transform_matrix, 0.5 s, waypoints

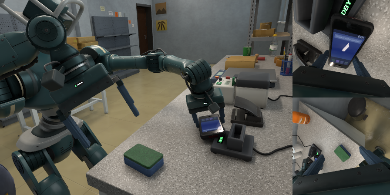R 486 -192 160, 39 19 -90, -62 -67 -41, 110. L 613 163 28, 11 37 -92, -91 -32 -24, 74. Camera 746 -454 345, -50 80 -33, 86 51 -7
right matrix: 0.680 -0.621 0.390 0.486 -0.720 -0.668 0.191 -0.192 0.142 -0.410 -0.901 0.160; gripper: 0.110
left matrix: 0.388 -0.915 0.112 0.613 -0.869 -0.323 0.375 0.163 -0.306 -0.243 -0.920 0.028; gripper: 0.074

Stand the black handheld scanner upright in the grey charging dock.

left matrix: 0.448 -0.878 0.167 0.616 -0.856 -0.367 0.365 0.162 -0.260 -0.306 -0.916 0.064; gripper: 0.064
